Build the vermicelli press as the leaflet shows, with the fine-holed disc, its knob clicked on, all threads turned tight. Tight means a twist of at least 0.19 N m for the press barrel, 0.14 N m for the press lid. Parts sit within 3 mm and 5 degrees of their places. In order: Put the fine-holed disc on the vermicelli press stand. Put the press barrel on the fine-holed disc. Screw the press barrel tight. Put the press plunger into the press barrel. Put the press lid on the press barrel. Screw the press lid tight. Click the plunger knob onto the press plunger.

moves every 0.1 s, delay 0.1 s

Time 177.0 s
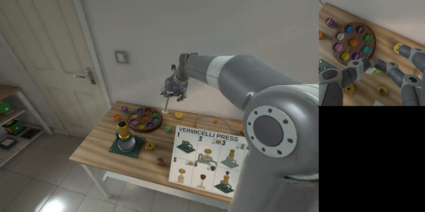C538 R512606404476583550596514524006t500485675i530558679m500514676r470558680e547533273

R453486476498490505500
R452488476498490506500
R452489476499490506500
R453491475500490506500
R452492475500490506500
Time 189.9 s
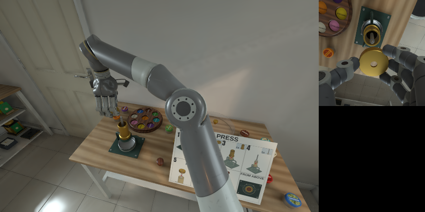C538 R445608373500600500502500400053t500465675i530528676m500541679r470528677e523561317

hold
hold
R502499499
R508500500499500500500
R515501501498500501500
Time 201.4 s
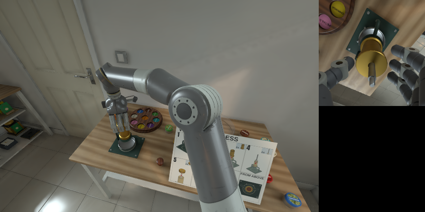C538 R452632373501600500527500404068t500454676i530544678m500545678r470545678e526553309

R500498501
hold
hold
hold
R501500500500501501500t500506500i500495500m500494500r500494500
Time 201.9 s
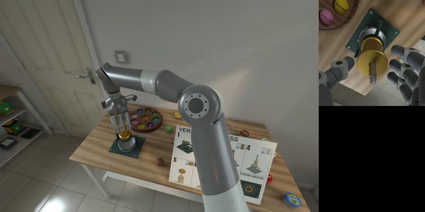C538 R452632373501600500534500406068t500454676i530544678m500545678r470545678e531557316

Rt500512500i500488500m500488500r500488500
R500499500500502500500t500512500m500488500r500488500
R500500500500503500500t500503500i500499500m500499500r500499500
R500500500500507500500t500505499i500501500m500497499r500500499
R500500499500513500500t500513496i500497499m500492498r500497499
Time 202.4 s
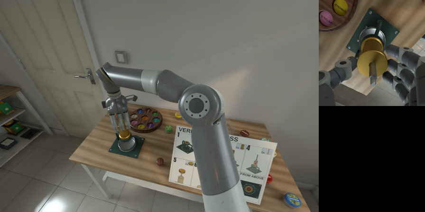C538 R452632373500600500530500405055t500461676i530534678m500539679r470534678e532557315

R500500500500523500500t500520494i500492498m500488497r500492498
R501500499500533500500
R500499498500541500500t500521495i500492499m500484497r500492499e497498497
R500499498500547499500m500482497
R500499497500550499500
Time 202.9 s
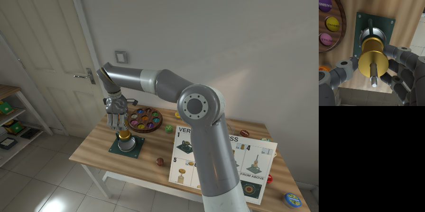C538 R452632374500600500480500402053t500464675i530528676m500540678r470528676e531556314

R500499497500551500500i500496499m500480496
R500500497500551500500
R499500498500551500500t500520494
R499499498501550499500
R499499498500550499500
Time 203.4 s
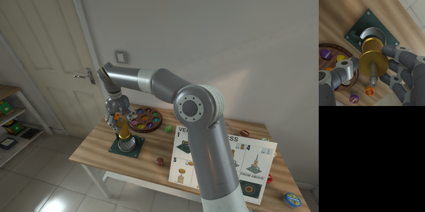C538 R452632374500600500408500461053t500464675i530527676m500540678r470527676e528554310

R498500498500550500500
R498500499500550500500e496498496
R498500499500550499500
R498500499500551499500
R498500499501550499500
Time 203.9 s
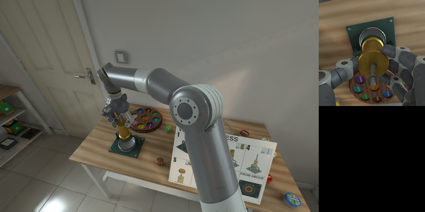C538 R452632373500600500422500562053t500464675i530527676m500540678r470527676e524551306

R498500500500550499500
R498500500500550500500
R499500501500550500500
R499500501500551500500
R499500501500551499500
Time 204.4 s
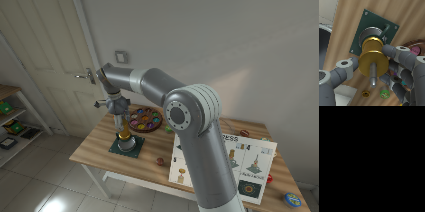C538 R452632373500600500497500600053t500464675i530526676m500540678r470527676e521550303

R500500501500550499500
R500500501500550500500
R500500501500550500500e496500498
R501500501500548500500
R501500501500536500500
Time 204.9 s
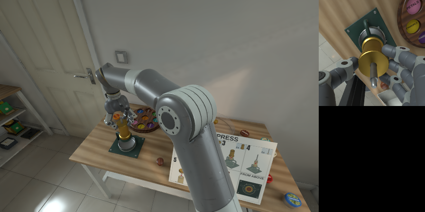C538 R452632373500600500586500551053t500464675i530526676m500540678r470527676e517550300

R501500500500523500500
R502500500500517500500
R502500500500516500500
R502500500500517500500
R502500500500517500500
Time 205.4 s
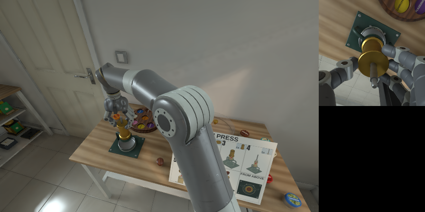C538 R452632373500600500599500513053t500464675i530526676m500540678r470527676e516549299

R502500500500516500500
R502500500500516500500
R502500500500517500500
R502500499500517500500
R502500499500516500500
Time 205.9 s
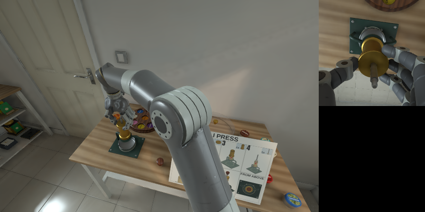C538 R452632373500600500597500477053t500464675i530526676m500540678r470527676e514549298

R502500499500518500500
R502500499500531500500
R502500499500544500500
R502500499500549500500
R502500499500547500500t500520495r500497499
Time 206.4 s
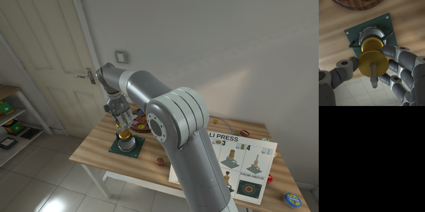C538 R452632373500600500574500433053t500464675i530526676m500540678r470527676e512549296

R501500498500534500500
R501500498500520500500
R501501498500513500500e489501492
R501501498500511499500e478503485
R501500498500511499500e474505483
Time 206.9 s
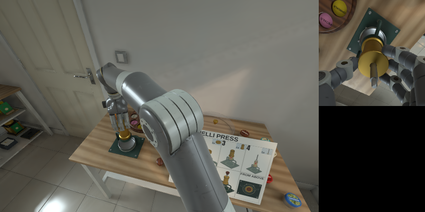C538 R452632374500600500525500403053t500464676i530526676m500540678r470526676e508550293

R501500498500508500500e480505486
hold
R500500498
R500500498500500500500
hold
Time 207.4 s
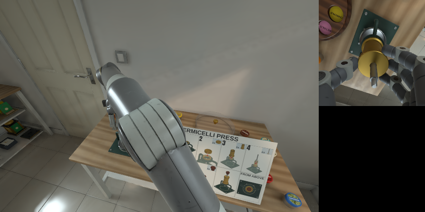C538 R452632374500600500513500401053t500464676i530526676m500540678r470526676e500551288

hold
R500500500500500500500
hold
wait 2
R500500498500498500500t500512497i500498499m500488498r500498499
R500500497500496500500t500502500i500499500m500498500r500499500
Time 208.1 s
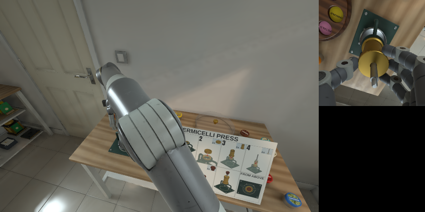C538 R452632374500600500514500401053t500464676i530527676m500540678r470526676e500551288

R500500498499492500500t500499500i500501500m500501500r500501500
R500500498499487500500t500498500i500503500m500503500r500503500
R500500499500476500500t500498499i500505500m500504500r500505500
R500500499500465500500t500495500i500510501m500506500r500510501
R500500499500457501500t500492500i500514502m500507500r500514502
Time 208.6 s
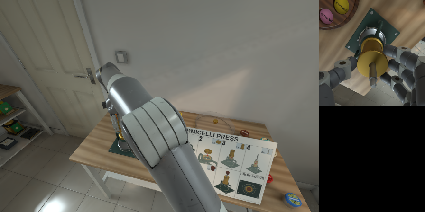C538 R452632373501600500549500413062t500459676i530531676m500544678r470531676e502551289

R500500500500452501500t500492500m500503500
R500499500500450500500t500496500i500508501m500499500r500508501
R500500499500449500500m500497500
R500500499499449501500
R501499500499450501500
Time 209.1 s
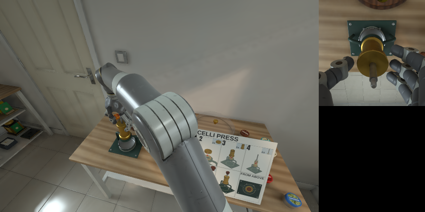C538 R452632373500600500598500481069t500453676i530543678m500545678r470543678e506550292

R500499500500450500500i500501500r500501500
R500500499500449500500
R500500499500449501500
R501500500500450501500
R501499500500450500500
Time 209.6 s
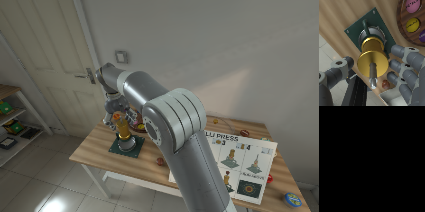C538 R452632373500600500563500577069t500453676i530544678m500545678r470544678e511549295

R500500500499449500500
R500500500499449500500
R501500500500450501500
R501499499500450501500
R501500500500449500500
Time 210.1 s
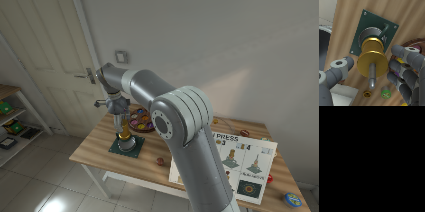C538 R452632373500600500481500598069t500453676i530544678m500545678r470544678e515549298

R501501501500449500500
R500500500499450500500
R501499500499450500500
R500500500500449500500
R500500500500449501500
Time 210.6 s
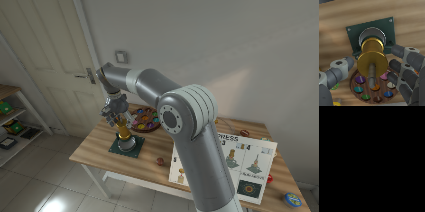C538 R452632373500600500408500538069t500453676i530544678m500545678r470544678e518550301

R501500500500450500500
R501500501500450500500
R500500500499449500500
R500500501499449500500
R499500501500450501500
